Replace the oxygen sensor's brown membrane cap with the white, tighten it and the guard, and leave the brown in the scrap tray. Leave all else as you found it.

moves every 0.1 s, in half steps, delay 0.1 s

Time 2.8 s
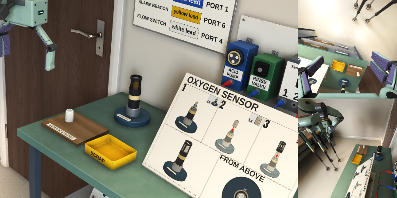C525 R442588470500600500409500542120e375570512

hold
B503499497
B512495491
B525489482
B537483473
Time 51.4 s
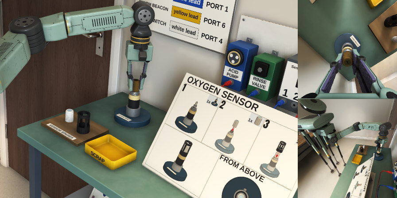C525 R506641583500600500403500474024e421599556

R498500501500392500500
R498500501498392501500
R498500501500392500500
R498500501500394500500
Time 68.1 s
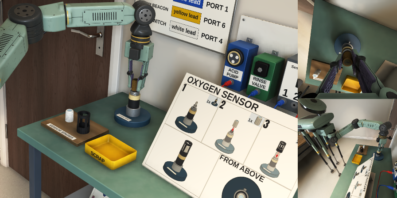C525 R505640583500600500596500472024e421589553

R500498500500392500500e499496498
R500498500500392500500
R500498500500392500500
R500498500500394500500e500500500
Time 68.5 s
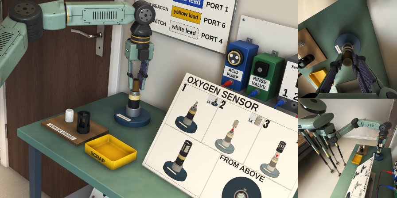C525 R505640583500600500587500549024e421587552

R500496500500392500500e497508503
R500496500500410500500
R500496500500452500500
hold
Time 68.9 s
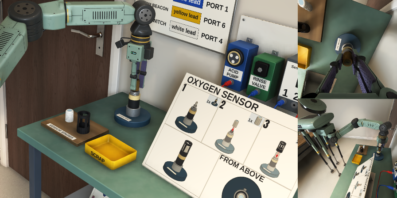C525 R505640583500600500537500593024e421587552

hold
R498496501500500500510
R498496501500500500508
hold
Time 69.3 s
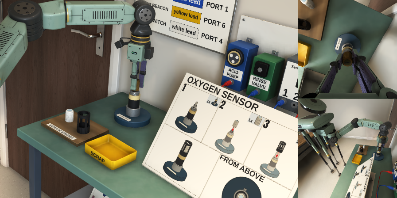C525 R505640583500600500535500594027e421587552

hold
R502502499500506500500
R500500500500540500500
R500500500500580500500
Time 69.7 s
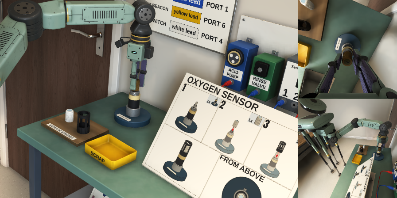C525 R505640583500600500540500592032e421587552

R500502500500600500500
R500502500500608500500
R500500500500610500500
R500500500500608500500
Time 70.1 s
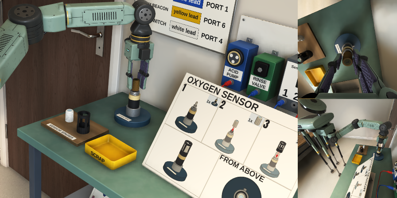C525 R505640583500600500591500541032e421590553

R500502500500606500500
R500500500500606500500
R500500500500606500500
R500500500500608500500
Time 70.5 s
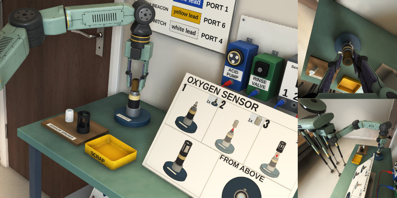C525 R505640583500600500593500464032e421593554

R500500500500608500500
R500500500500606500500
R500502500500606500500
R500502500500608500500
